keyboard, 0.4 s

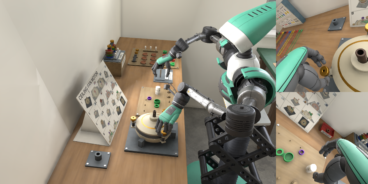R 168 775 1482, 0 100 -1, -100 0 10, 51, tips 15 14 124, 23 80 125, 6 80 125, -10 40 66, -22 39 60. L 147 819 999, -1 100 1, 75 0 66, 34, tips 15 -22 124, 24 -72 126, 6 -72 125, -10 -41 66, -21 -40 60. Base. Camera 926, 2 52 85, 100 -3 0

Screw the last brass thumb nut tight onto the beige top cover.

R> x1 L> a1 q48
